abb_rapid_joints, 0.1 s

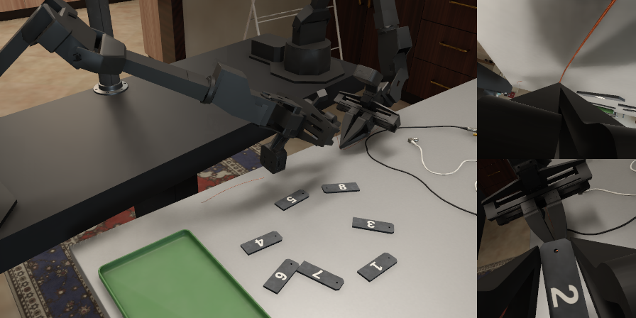R joints 57 49 67 84 24 89, 367 165 96, 9 90 -43, 99 -14 -7, 24. L joints 14 26 128 87 56 -149, 366 220 26, -1 -85 -52, 100 0 -1, 0. Camera 824 -529 535, -61 58 -54, 69 72 0
T_ROB_R: MoveAbsJ [57.4,48.9,66.6,84.3,24.1,88.6], vmax, fine, tool0;
T_ROB_R: g_MoveTo 24.1;
T_ROB_L: MoveAbsJ [13.8,26.3,128.0,86.8,56.2,-149.0], vmax, fine, tool0;
T_ROB_L: g_MoveTo 0.0;

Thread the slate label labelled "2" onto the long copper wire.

T_ROB_R: MoveAbsJ [57.4,49.2,66.5,84.3,24.1,88.7], vmax, fine, tool0;
T_ROB_R: g_MoveTo 14.1;
